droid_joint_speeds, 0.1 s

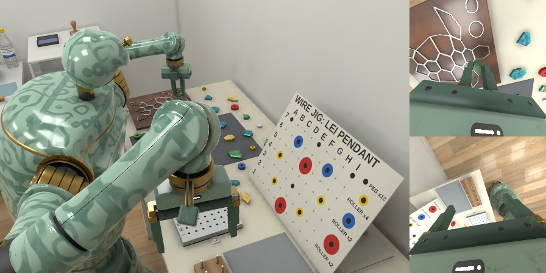R joints 168 68 -117 101 -128 156 -137, 419 -399 314, 0 1 -100, -97 -26 -1, 110. L joints 116 119 -95 116 126 -117 -62, 283 575 64, 2 1 -100, 99 -14 2, 22. Torso joints 191. Base. Camera 473 -843 812, -6 83 -56, 100 3 -5

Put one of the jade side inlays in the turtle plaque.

[0.04, -0.01, -0.02, -0.01, -0.01, 0.03, -0.02, 0.00, 0.19, 0.25, -0.12, 0.34, 0.02, -0.15, -0.79, 0.88, -0.008, 0.000, 0.000, 0.00]
